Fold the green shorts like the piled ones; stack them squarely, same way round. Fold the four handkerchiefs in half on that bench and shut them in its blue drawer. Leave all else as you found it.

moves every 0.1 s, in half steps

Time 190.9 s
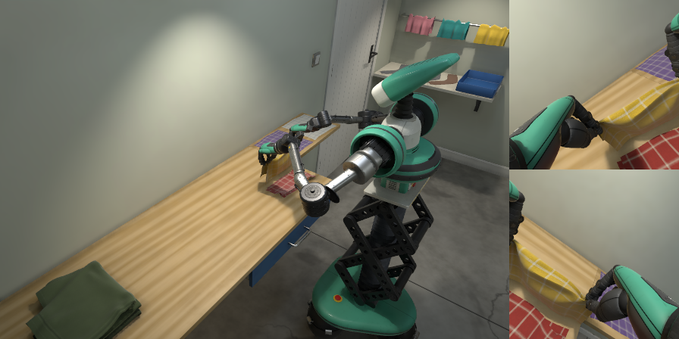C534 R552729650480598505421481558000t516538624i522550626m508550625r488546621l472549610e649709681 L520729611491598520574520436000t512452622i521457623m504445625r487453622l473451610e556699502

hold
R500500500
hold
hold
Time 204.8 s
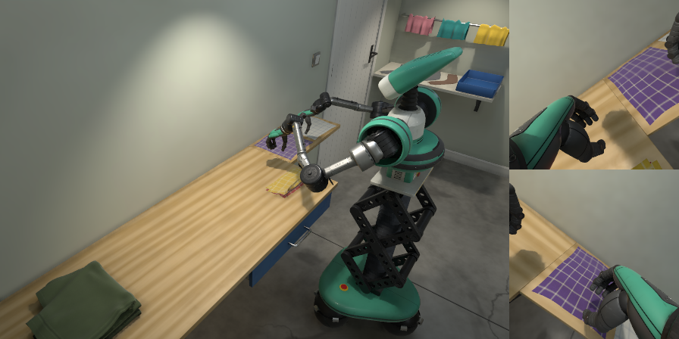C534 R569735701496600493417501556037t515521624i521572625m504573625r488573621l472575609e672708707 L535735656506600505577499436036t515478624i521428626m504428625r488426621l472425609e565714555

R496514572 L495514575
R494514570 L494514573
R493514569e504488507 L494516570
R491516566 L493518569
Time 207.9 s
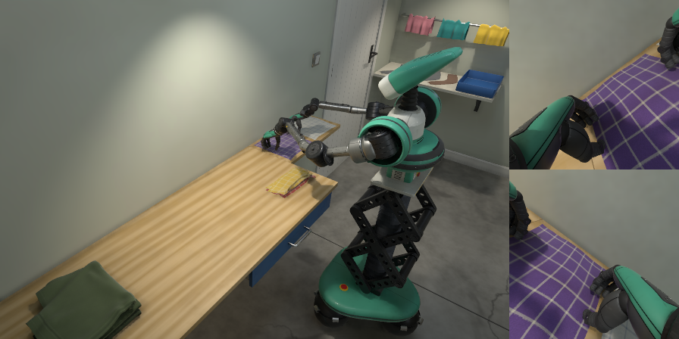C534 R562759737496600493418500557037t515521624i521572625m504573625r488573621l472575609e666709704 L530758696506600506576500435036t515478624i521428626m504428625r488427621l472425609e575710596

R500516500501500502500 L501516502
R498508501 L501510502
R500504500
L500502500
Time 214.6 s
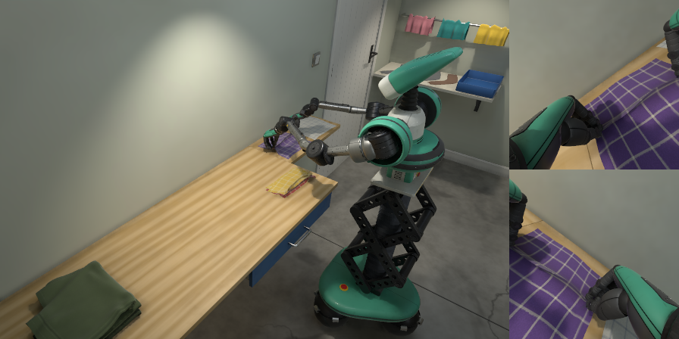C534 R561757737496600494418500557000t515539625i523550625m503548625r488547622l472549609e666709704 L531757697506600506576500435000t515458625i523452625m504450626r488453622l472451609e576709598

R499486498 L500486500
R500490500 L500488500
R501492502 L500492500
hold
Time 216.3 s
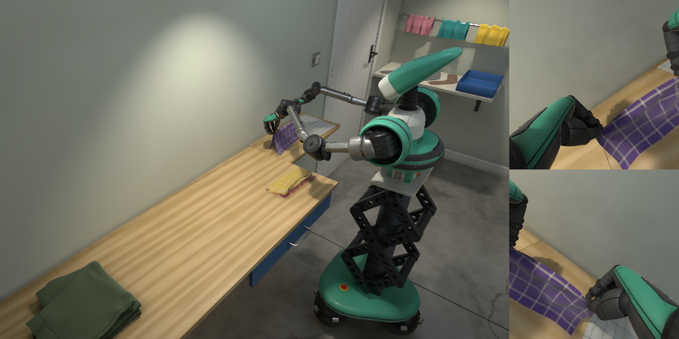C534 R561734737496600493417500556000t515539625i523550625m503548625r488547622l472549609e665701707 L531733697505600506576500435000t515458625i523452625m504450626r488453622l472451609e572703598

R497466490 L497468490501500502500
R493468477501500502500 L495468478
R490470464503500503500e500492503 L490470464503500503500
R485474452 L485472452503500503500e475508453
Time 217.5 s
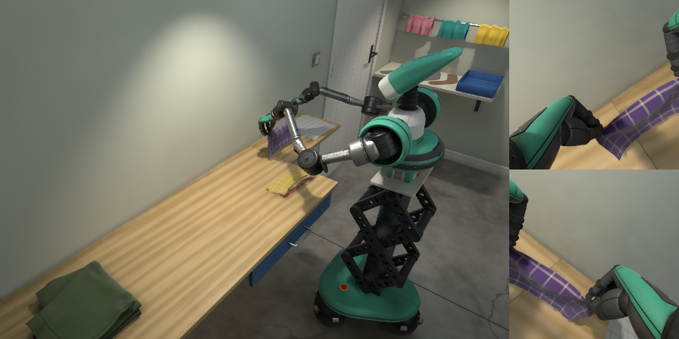C534 R552723711491600497417494556000t515539625i523550625m503548625r488547622l472549609e659701704 L522723671500599510577506436000t515457625i523452625m504450626r488453622l472451609e563708574

R480500452500500503500 L480500449501500502500
R480498449501500504500 L478498450
R480500449 L478498450501500502500
R480500449501500502500e477496485 L480498449
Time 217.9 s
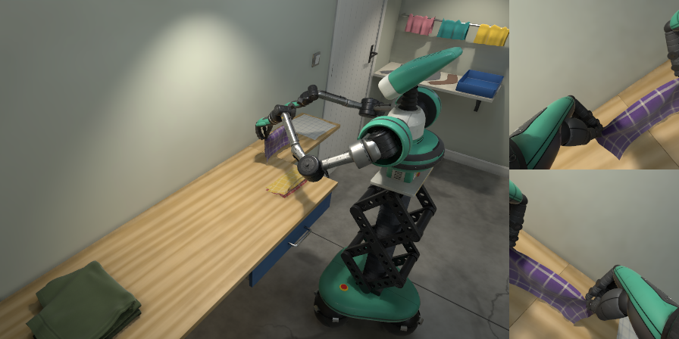C534 R548723701489599498417492556000t515539625i523550625m503548625r488547622l472549609e655702701 L518723661499599511577508436000t515457625i523452625m504450626r488453622l472451609e562709565

R480500449501500502500 L480500449
R481498450 L480500449501500502500
R483500449501500502500 L483500449
R484498451 L484500451501500502500e498496452
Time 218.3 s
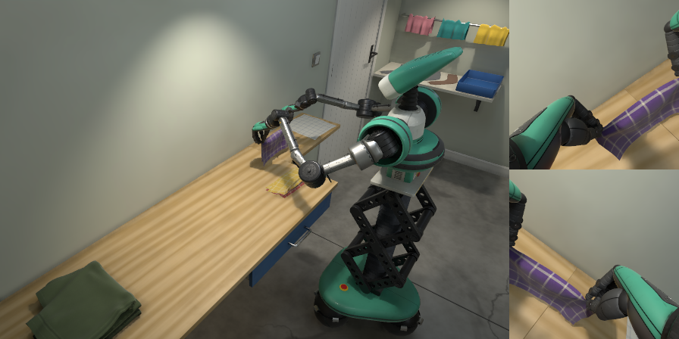C534 R544723691488599498418491556000t515539625i523550625m503548625r488547622l472549609e650702697 L514723650498599512577509436000t515457625i523452625m504450626r488453622l472451609e562710555

R485498452503500503500 L485500452
R488500452 L488498452501500502500
R489500454 L489498454
R492500454501500502500 L494500456501500502500
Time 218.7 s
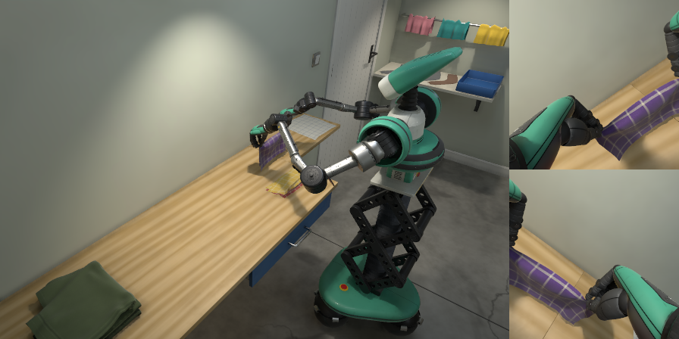C534 R541723682486599499418489556000t515539625i523550625m503548625r488547622l472549609e646703694 L511723642497599513577511437000t515457625i523452625m504450626r488453622l472451609e563709546

R496498456 L496500456
R502500456503502503500 L501498457501500502500
R505500456 L503498458503500503500
R509502455501500504500 L509502455503500503500
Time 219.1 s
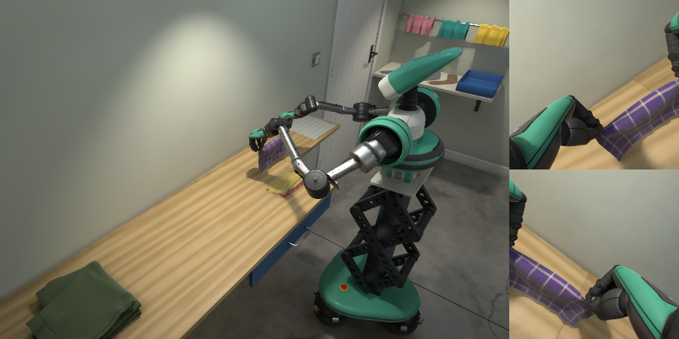C534 R541723673485599501418487556000t515539625i523550625m503548625r488547622l472549609e644704690 L510723633496599514576512437000t515457625i523452625m504450626r488453622l472451609e565709536

R512502453503500503500e498504494 L512504453503500503500
R517504452503502503500 L515502453503500503500
R519502452503502503500 L518502450503502503500
R524504451503500503500 L521504451503502503500
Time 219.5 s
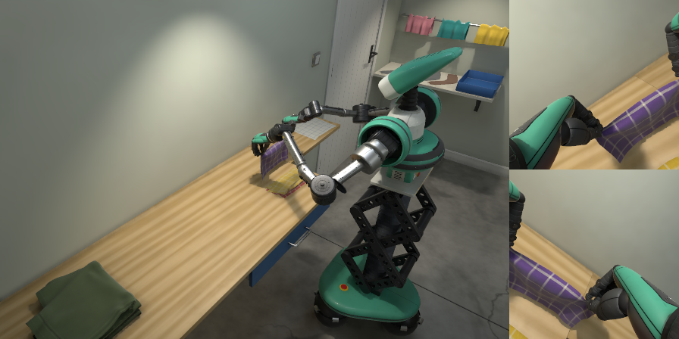C534 R544724662482598503419484557000t515539625i523550625m503548625r488547622l472549609e643705689 L513723622493598517576516437000t515457625i523452625m504450626r488453622l472451609e569706524

R527504451503500503500 L525504452
R525504455503502503500 L525504458501500502500
R523504462 L521504463501500502500
R518504472501500502500 L518504472501500502500
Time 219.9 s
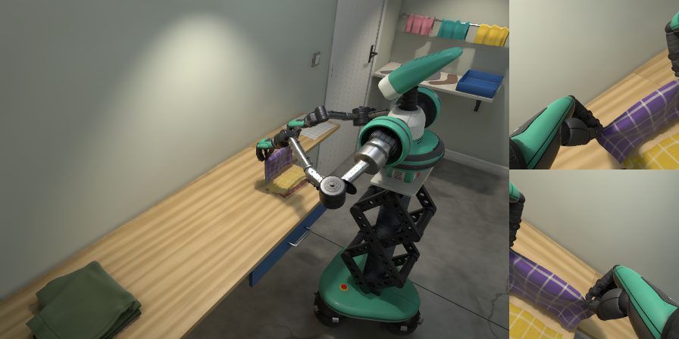C534 R549725653480598505420481557000t515539625i523550625m503548625r488547622l472549609e643708687 L518725613491598518575519437000t515457625i523452625m504450626r488453622l472451609e574698512

R513502481 L513502481
R508500491 L506500492
hold
hold
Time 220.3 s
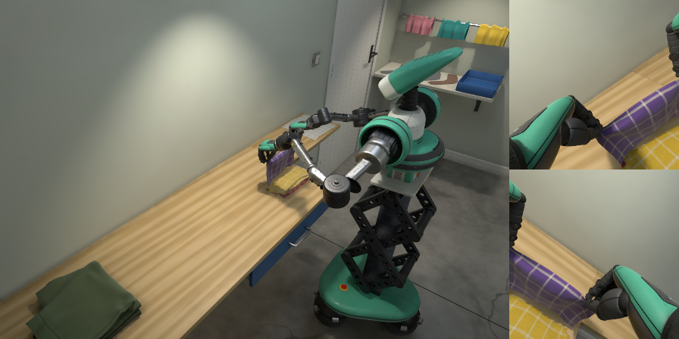C534 R551725650479598505420480557000t515539625i523550625m503548625r488547622l472549609e644709686 L520725610490598518575519437000t515458625i523452625m504450626r488453622l472451609e576694508

hold
hold
hold
hold
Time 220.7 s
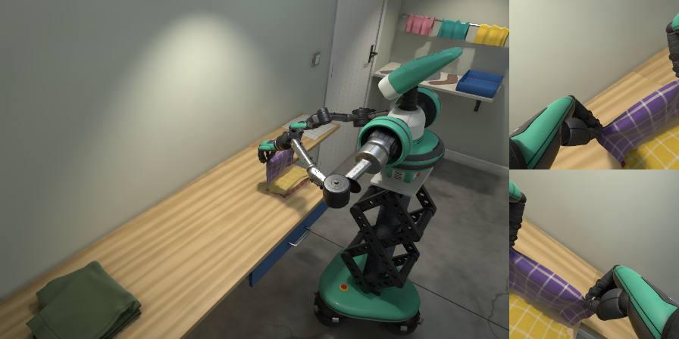C534 R551725650479598505420480557000t515539625i523550625m503548625r488547622l472549609e643709686 L520725610491598518575519437000t515457625i523452625m504450626r488453622l472451609e576694508

hold
L502500499501500502500
R500504500501500502500 L502504499501502502500
R502508499 L502508499501502502500
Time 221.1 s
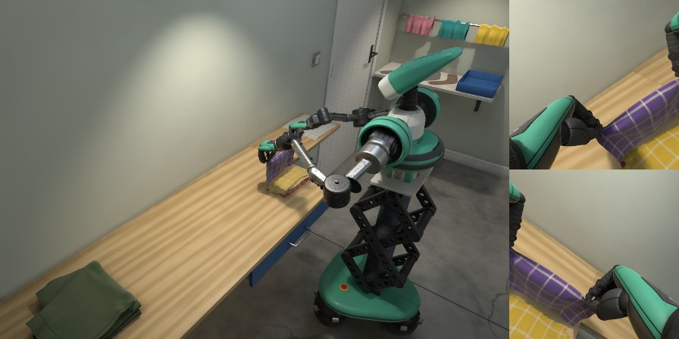C534 R551726650479598505420480557000t515539625i523550625m503548625r488547622l472549609e644709686 L520725610490598519575520437000t515458625i523452625m504450626r488453622l472451609e576694507

R503514497500500503500 L502512499503502503500
R503520497501498504500 L502518499503504503500
R505524496504498505500e512506508 L503524497504504505500e508488488
R507524496504498505500 L505524496505504506500
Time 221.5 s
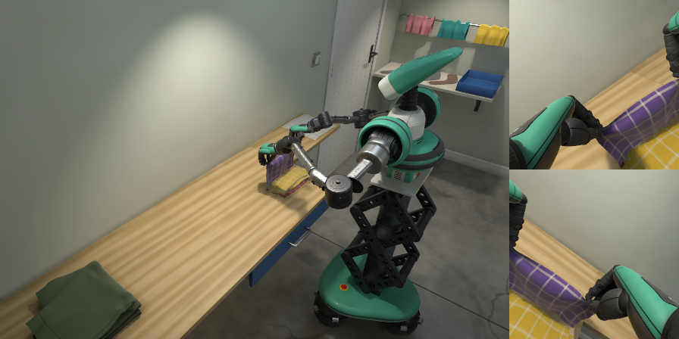C534 R551729650477597506420477556000t515539625i523550625m503548625r488547622l472549609e645711687 L520729610488597521573523436000t515458625i523452625m504450626r488453622l472451609e578693506

R509524495502498506500 L507524496
R510524494502498506500 L509524495504502505500
R512522490504500505500 L512522492505500503500
R513520491504502505500 L515522490505500503500
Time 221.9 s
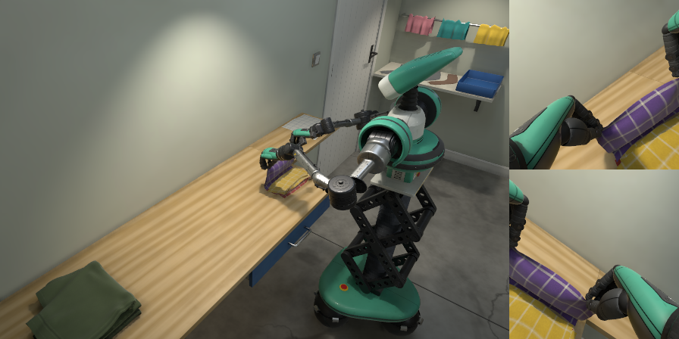C534 R553734648473596508421473555000t515539625i523550625m503548625r488547622l472549609e648713687 L522734609486596524572527436000t515458625i523452625m504450626r488453622l472451609e580693503

R517520489504500505500 L517520489504500505500e525520486
R518522487502500506500 L518520487504500505500e530524485
R517520486502500506500 L520520486504500505500e534528487
R518518487504500505500 L518520484504500505500e536530487
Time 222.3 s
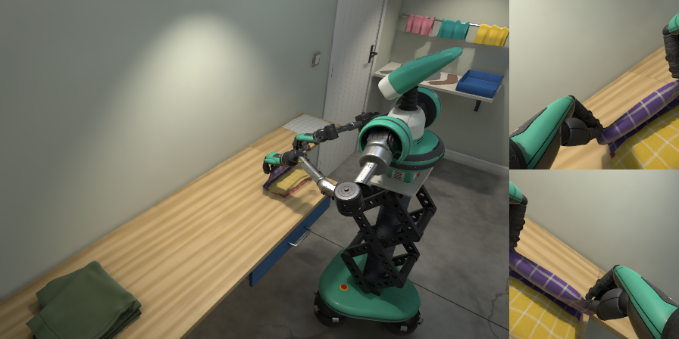C534 R556739646469595510422469554000t515539625i523550625m503548625r488547622l472549609e650716687 L525738606483595527571531437000t515458625i523452625m504450626r488453622l472451609e587698500

R518518487503500503500 L518520487
R518520487501502502500 L518520487503500503500
R517518489503502503500 L517518489
R517518486503500503500 L518518487503500503500
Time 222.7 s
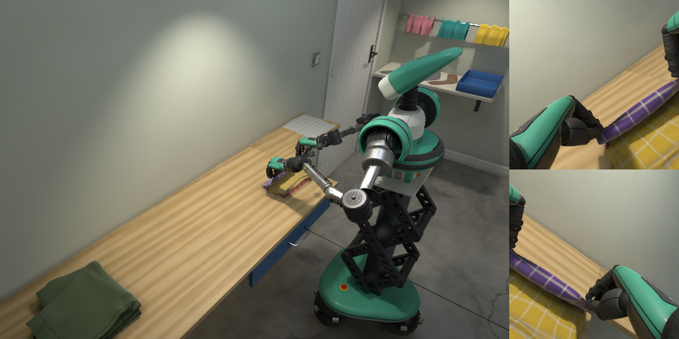C534 R560742643467594512423466554000t515539625i523550625m503548625r488547622l472549609e652718687 L529742604480594529570534437000t515458625i523452625m504450626r488453622l472451609e594703498

R518518487503500503500 L518518487
R518518487 L517518486503498503500
R518518487503500503500 L518518487
R517518486 L518518487503500503500
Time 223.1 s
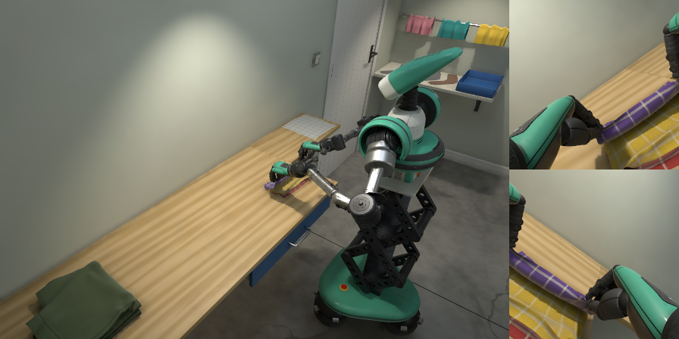C534 R563746641465593514424463553000t515539625i523550625m503548625r488547622l472549609e654721686 L532746601478593531570537439000t515458625i523452625m504450626r488453622l472451609e601707497

R517518486501500504500e506506498 L518518487
R518516487e504504499 L518518487503500503500
R518516487503500503500 L517516486
R518518487503500503500 L518516484503500503500
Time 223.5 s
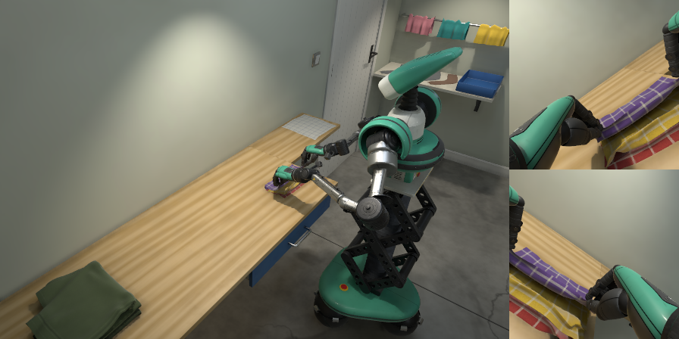C534 R567750638463592515425461553000t515539625i523550625m503548625r488547622l472549609e655722686 L536750598476592532569539439000t515458625i523452625m504450626r488453622l472451609e608709495

R518518484 L520516486
R518518487501500502500 L518518487503500503500
R518518487503500503500 L518518487
R517518489503502503500 L518518487504500502500
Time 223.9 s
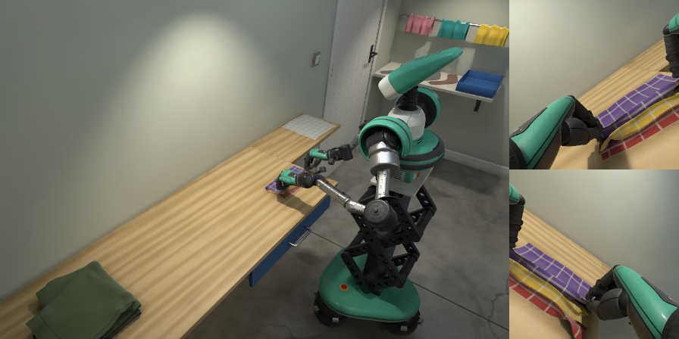C534 R570753635462591516425459552000t515539625i523550625m503548625r488547622l472549609e657725684 L539753596475591534568541440000t515458625i523452625m504450626r488453622l472451609e615710494

R515516487503502503500 L517516489
R514514488 L514516488501500502500
R511510491 L509510492501500502500
R508508494 L507508496
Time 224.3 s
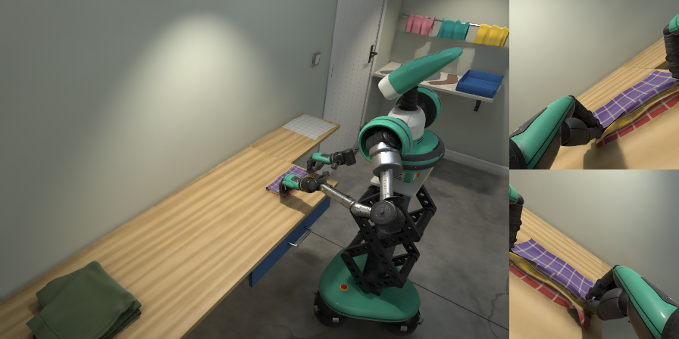C534 R573757633460590518427457553000t515539625i523550625m503548625r488547622l472549609e658726683 L542756593473590535568543441000t515458625i523452625m504450626r488453622l472451609e620711494

L504504499
R501500502501500502500
hold
R500500500
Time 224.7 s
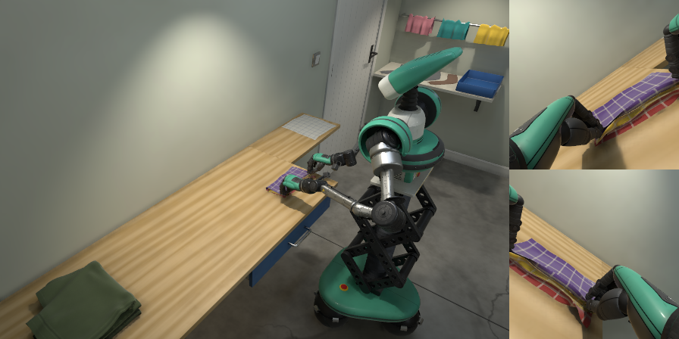C534 R574757633459590518427456552000t515539625i523550625m503548625r488547622l472549609e658727683 L543757593473590535568543441000t515458625i523452625m504450626r488453622l472451609e621711494

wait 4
R502498499 L502498499i497509496
R502498499499500498500t501508497i498498499m500504500r499506501l499506501 Lt501491497i498502499m500500499r499494501l499494501
R503496497t500493499i499512501m500516501r499513501l498515501 L503496497499500498500t501508499i500489501m499488500r499482502l498485501
R504496499499500498500t500483500i499520501m500521502r499523500l499522501 Lt500520499i500481500m499476501r499480500l499476500
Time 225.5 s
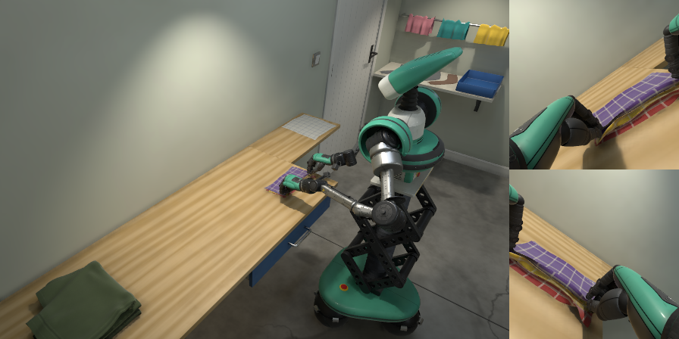C534 R574757632460590518427457552000t514540624i522553626m503553625r487553622l471555610e658727683 L543756593474590535568543440000t515458625i522448626m504447626r487446623l471445610e621710494

Rt501480500i499519500m501515500r500517500l501520499 L504496499t501522499i501480501m500480499r500480500l501481499
R502498499499500498500t500487500i499513499m501511499r501508499l503508499 L504496499499500498500i499485500r501490498
R503498497t500495500r501505499l502505499 L503496497t500506500r501494499l501496499
R503498497499500498500m500504500 Li499498499
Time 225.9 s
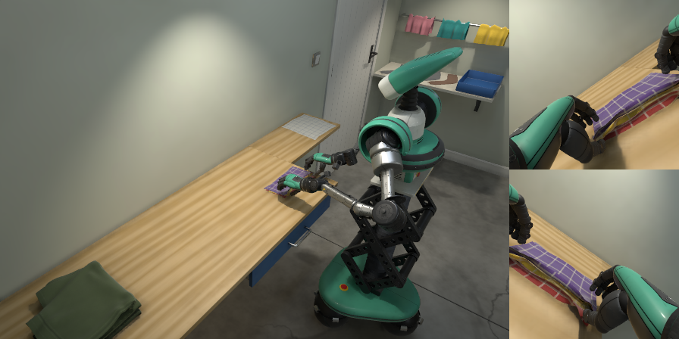C534 R575756632461590517426458553035t515521624i521572625m504571625r487569622l473572609e658727683 L544756592475590534568542440036t515479624i521428626m504427625r487428622l472426609e621709493

R503498497499500498500 L503498497499498498500r500499500
R502496499499498498500
R502498499r500501500 L502498499
hold
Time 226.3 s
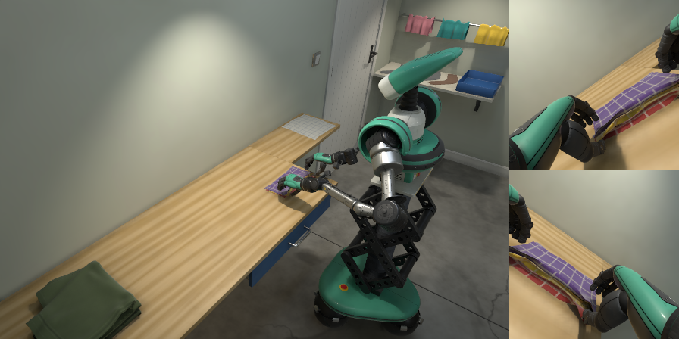C534 R575756632462591516425459552036t515521624i521572625m504572625r488573621l473575609e659727683 L544756592475591534569541440037t515479625i521428625m504427625r488427622l472425609e621709493

hold
hold
R507498496497500497500e496496501 L507498496496502498500
R512496492495500494500 L512496492492502494500
R509492495492500488500 L510492494491502489500
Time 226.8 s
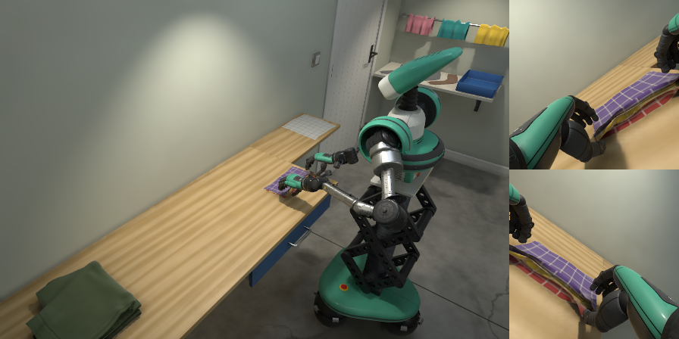C534 R576756631463592515425461553036t515521624i521573625m504572625r488573621l473575609e658726683 L545755591477592531569538439037t515479625i521428625m504427625r488427622l472425609e621707492

R502484499491500484500 L500484500490502488500
R491464508490498482500 L488464510485502486500
R479446515489498483500 L477448519484502485500e424478507
R470444523489500483500 L473444523484500485500e419480513
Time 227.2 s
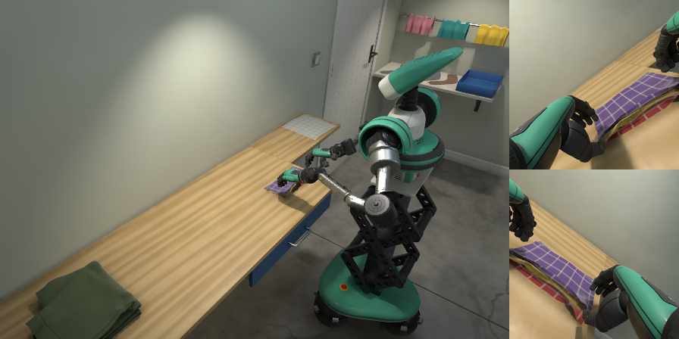C534 R575750632474596508420474555036t515521624i521573625m504572625r488573621l473575609e656725683 L544749592487596523571526435037t515479625i521428625m504427625r488427622l472425609e609702491

R470452526490500485500 L471452525488500486500
R472460529491500487500 L471458527491500489500
R473462531494498490500 L472462529492498491500
R471466537494500490500e485476513 L472466532491498492500
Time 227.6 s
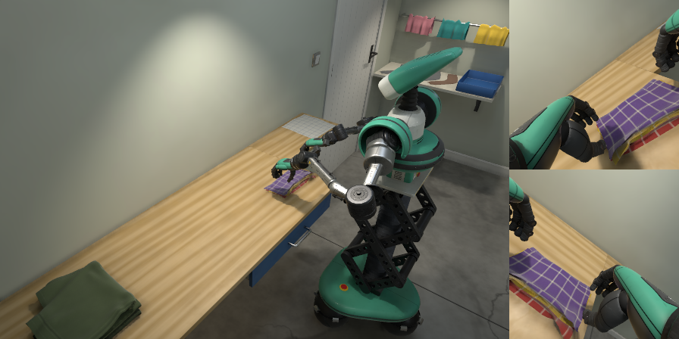C534 R569741637484599501418486556036t515521624i521573625m504572625r488573621l473575609e652721684 L538740597495599516574514434037t515479625i521428625m504427625r488427622l472425609e593695495

R471468543492500491500e489474515 L471468537492498491500
R471472549492500491500 L468472543492498491500
R472476550495500491500 L468474546492496491500
R473482549495500491500 L471480543492498494500
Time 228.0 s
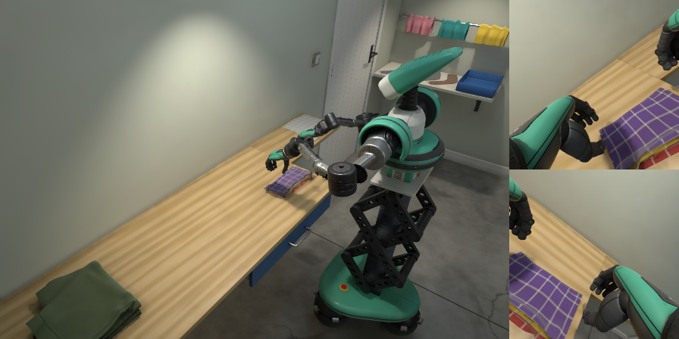C534 R564735646491600496418495556036t515521624i521573625m504572625r488573621l473575609e650716687 L532735606502600510575505434037t515479625i521428625m504427625r487427622l472425609e576674505

R475484545495500494500 L476484539493498495500
R481490537496500495500 L482490531496498495500
R488494526497500497500 L485494523
L492496512499500498500
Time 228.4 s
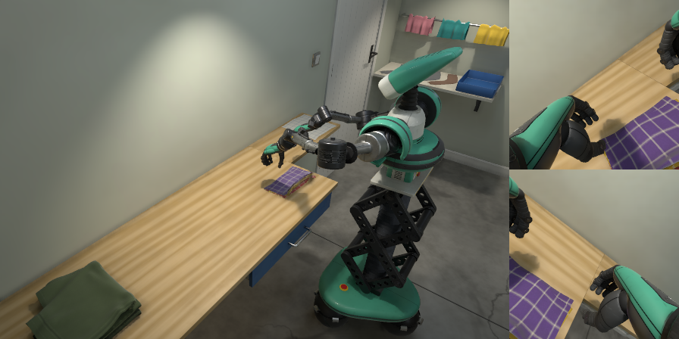C534 R560733654495600494417500556036t515521624i521573625m504572625r488573621l473575609e650714689 L528732612505600506576500435037t515479625i521428625m504427625r487427622l472425609e568659515

hold
R500500500
R500500500
hold
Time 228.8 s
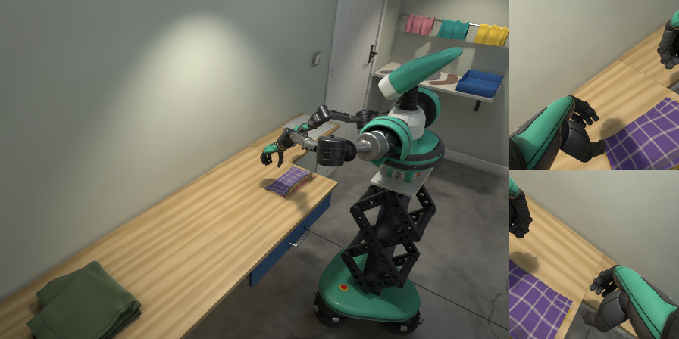C534 R559733655495600493417500556036t515521624i521573625m504572625r488573621l473575609e650714689 L528732613505600505576499435037t515479625i521428625m504427625r487427622l472425609e568658516

B500494500
B500484500
B501473501
B501463501
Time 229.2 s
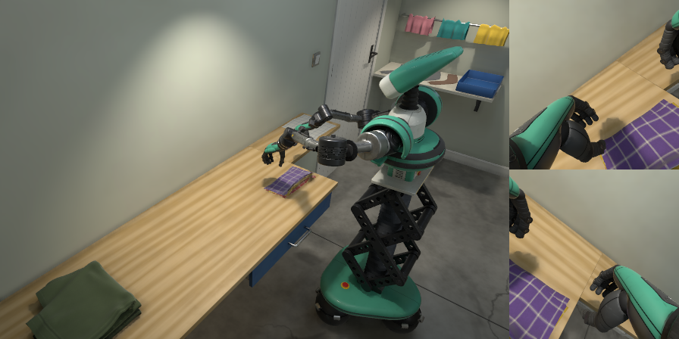C534 R562733658496600494417500556036t515521624i521573625m504572625r488573621l473575609e653714693 L530733616506600506576499435037t515479625i521428625m504427625r487427622l472425609e571659521

B501453501
B501446502
B502441502
B501437502
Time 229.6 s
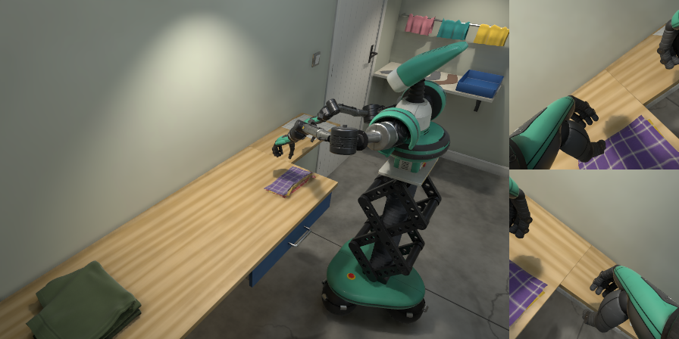C534 R573733673495600493417500556036t515521624i521573625m504572625r488573621l473575609e665714711 L542732631505600506576499436037t515479625i521428625m504427625r487427622l472425609e584659538

B501435502
B501436502
B502439501
B501445501
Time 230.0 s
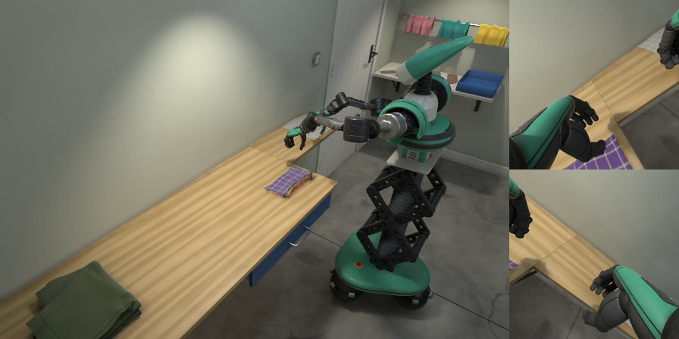C534 R589733695495600493417500555036t515521624i521573625m504572625r488573621l473575609e680714732 L557732652505600505577499436037t515479625i521428625m504427625r487427622l472425609e600658559

B501452501
B501461501
B501471501
B500482501
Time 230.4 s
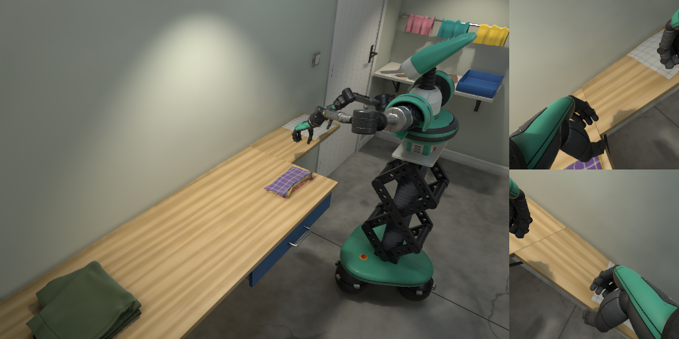C534 R600733711495600493417500555036t515521624i521573625m504572625r488573621l473575609e690714745 L569732668505600505577499436037t515479625i521428625m504427625r487427622l472425609e610658572

hold
hold
hold
hold
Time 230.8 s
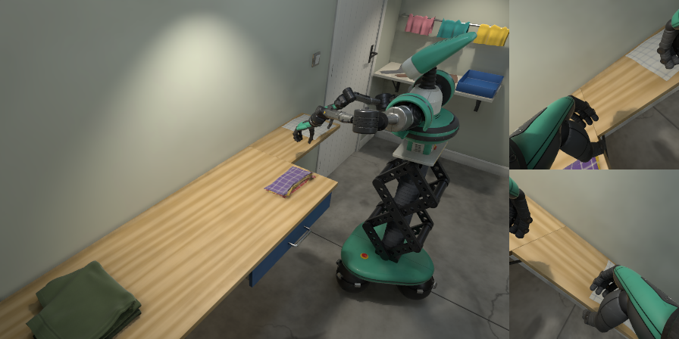C534 R601733711495600493416500555036t515521624i521573625m504572625r488573621l473575609e691714747 L570732669505600506577499436037t515479625i521428625m504427625r487427622l472425609e611658573

hold
R507500518
R510500531
R512500549
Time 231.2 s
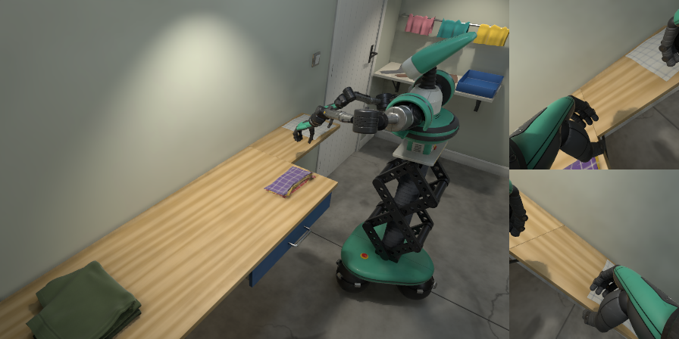C534 R602733715495600493417500555036t515521624i521573625m504572625r488573621l473575609e692714748 L570732669505600505577499436037t515479625i521428625m504427625r487427622l472425609e611659573

R517500564500502500500
R519504583
R521506591500502500500
R519506596500502500500
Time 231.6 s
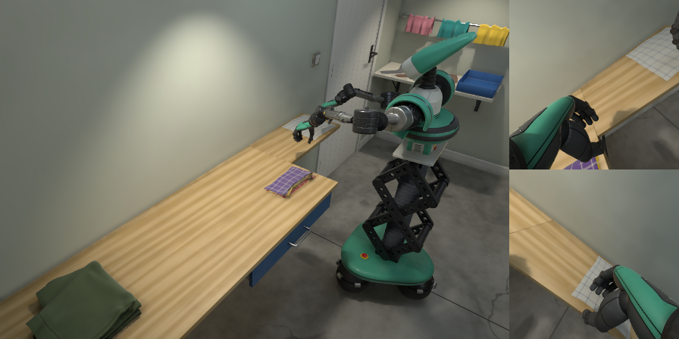C534 R605734730495600493417500556036t515521624i521573625m504572625r488573621l473575609e701714755 L570732669505600506577499436037t515479625i521428625m504427625r487427622l472425609e611659573

R517506592500504500500e547490534
R514508589
R512508589500502500500
R510512588
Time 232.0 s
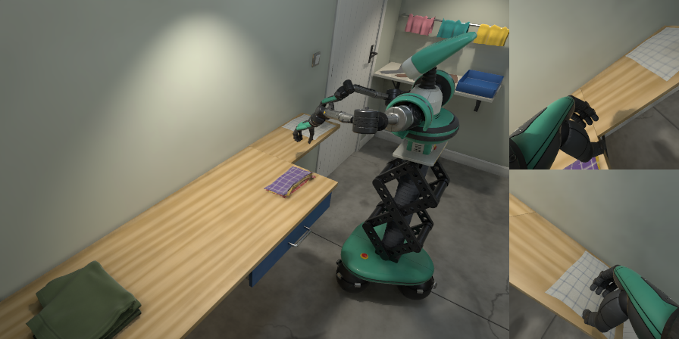C534 R608735749495600493418500557036t515521624i521573625m504572625r488573621l473575609e710712761 L570732669505600506577499436037t515479625i521428625m504427625r487427622l472425609e611658573

R510512588500502500500
R508514585500504500500
R505516581
R502516581
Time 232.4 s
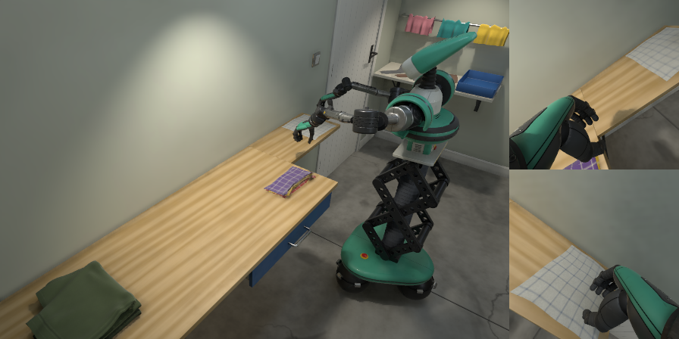C534 R610738767495600493419500559036t515521624i521573625m504572625r488573621l473575609e715711764 L570732669505600506577499436037t515479625i521428625m504427625r487427622l472425609e611658573

R502518581500502500500
R498528579500504500500
R496538576
R494544568501502502500
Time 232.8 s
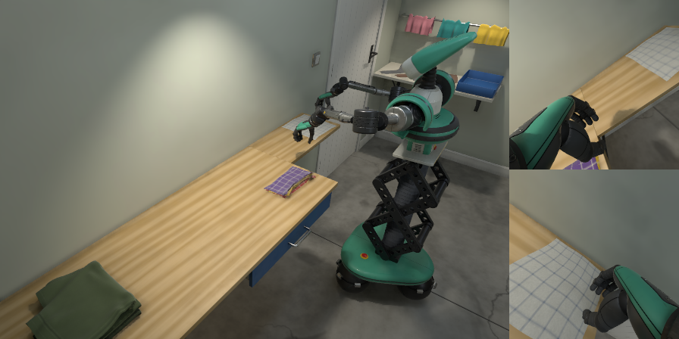C534 R610744784496600493420501560036t515521624i521573625m504572625r488573621l473575609e715710765 L570732669505600506577499436037t515479625i521428625m504427625r487427622l472425609e611658573

R493542558501502502500
R495536541
R495524528501502502500
R497512515
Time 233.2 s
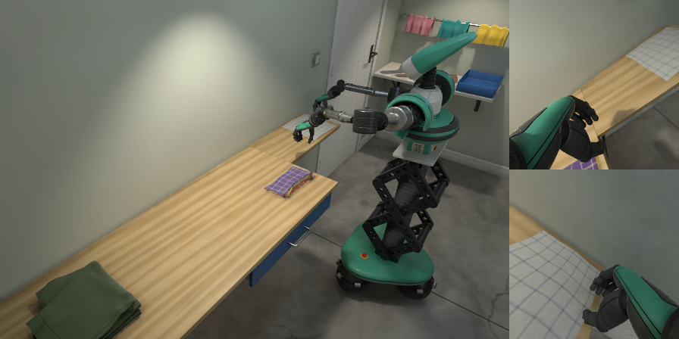C534 R608752793495600493421501561036t515521624i521573625m504572625r488573621l473575609e713710764 L570732669505600505577499436037t515479625i521428625m504427625r487427622l472425609e611658573

hold
hold
R500500497
hold
hold
